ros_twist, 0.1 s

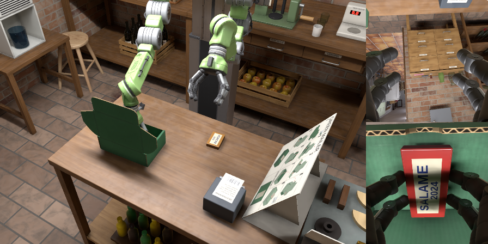R 634 0 43, 11 1 -99, -9 100 0, 50, tips 18 -32 147, 18 34 147, -18 33 147, -18 -33 146. L 581 316 354, 70 15 -70, -8 99 13, 74, tips 19 45 147, 18 -45 147, -18 -45 147, -18 45 147. Base. Camera 1394 730 1071, -63 -39 -67, -52 85 -1

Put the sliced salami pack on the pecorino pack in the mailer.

right_twist: {linear: {x: 0.001, y: -0.017, z: 0.208}, angular: {x: -0.07, y: -0.04, z: 0.00}}
right_gripper: {position: 0.051}
right_thumb: {thumb_x: 0.000, thumb_y: 0.000, thumb_z: 0.000}
right_index: {index_x: 0.000, index_y: 0.000, index_z: 0.000}
right_middle: {middle_x: 0.000, middle_y: 0.000, middle_z: 0.000}
right_ring: {ring_x: 0.000, ring_y: 0.000, ring_z: 0.000}
left_twist: {linear: {x: -0.150, y: -0.016, z: -0.199}, angular: {x: -0.24, y: 0.66, z: 0.10}}
left_gripper: {position: 0.075}
left_thumb: {thumb_x: 0.000, thumb_y: 0.000, thumb_z: 0.000}
left_index: {index_x: 0.000, index_y: 0.000, index_z: 0.000}
left_middle: {middle_x: 0.000, middle_y: 0.000, middle_z: 0.000}
left_ring: {ring_x: 0.000, ring_y: 0.000, ring_z: 0.000}
cmd_vel: {linear: {x: 0.000, y: 0.000}, angular: {z: 0.00}}
